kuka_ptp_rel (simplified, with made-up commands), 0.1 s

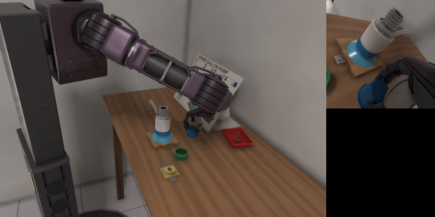R joints 57 46 -87 81 110 -55 -84, 436 -150 73, 0 0 -100, -21 98 0, 38, tips 13 12 105, 20 63 106, 5 63 105, -8 33 51, -18 33 46. Torso joints 782. Base. Camera -197 -795 637, 53 71 -47, 81 -58 3

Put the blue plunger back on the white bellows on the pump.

PTP_REL {A1 2.16, A2 0.49, A3 0.48, A4 2.83, A5 0.00, A6 -3.39, A7 0.28}
GRIP(22.7)
SET_middle({middle_x 0.0, middle_y -1.0, middle_z -0.2})
